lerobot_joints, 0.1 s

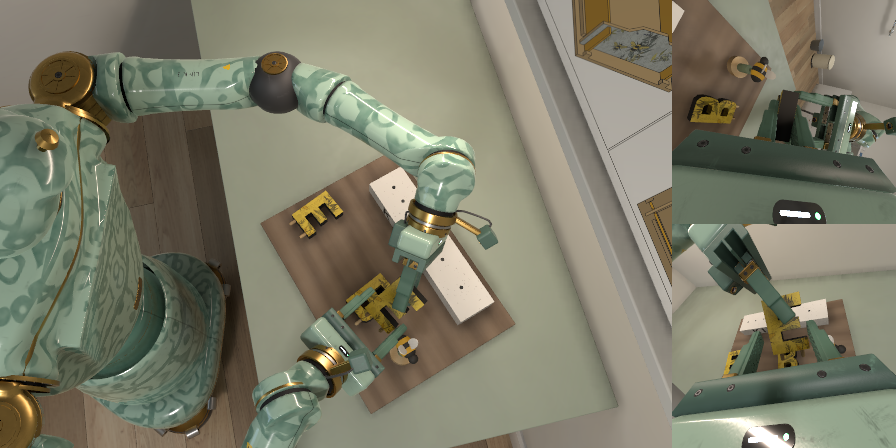R joints 82 43 -62 116 -137 55 18, 604 -52 185, 58 68 -44, 70 -70 -16, 61. L joints 106 11 -83 47 -73 94 157, 636 -27 183, -22 -76 -62, -35 -53 77, 17. Torso joints 185. Base. Camera 568 -231 1090, -4 33 -94, 100 6 -2
{"right_j1.pos": 82.4, "right_j2.pos": 43.1, "right_j3.pos": -61.6, "right_j4.pos": 116.0, "right_j5.pos": -136.6, "right_j6.pos": 55.0, "right_j7.pos": 18.4, "right_grip.pos": 55, "left_j1.pos": 106.5, "left_j2.pos": 11.0, "left_j3.pos": -83.3, "left_j4.pos": 46.6, "left_j5.pos": -73.1, "left_j6.pos": 93.6, "left_j7.pos": 157.4, "left_grip.pos": 16, "t1.pos": 185.1, "forward.pos": 0.0, "left.pos": 0.0, "turn_left.pos": 0.0}

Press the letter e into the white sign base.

{"right_j1.pos": 85.0, "right_j2.pos": 43.3, "right_j3.pos": -62.9, "right_j4.pos": 120.8, "right_j5.pos": -139.0, "right_j6.pos": 62.1, "right_j7.pos": 21.1, "right_grip.pos": 55, "left_j1.pos": 107.7, "left_j2.pos": 11.9, "left_j3.pos": -84.8, "left_j4.pos": 47.3, "left_j5.pos": -75.0, "left_j6.pos": 93.7, "left_j7.pos": 154.8, "left_grip.pos": 7, "t1.pos": 185.1, "forward.pos": 0.0, "left.pos": 0.0, "turn_left.pos": 0.0}
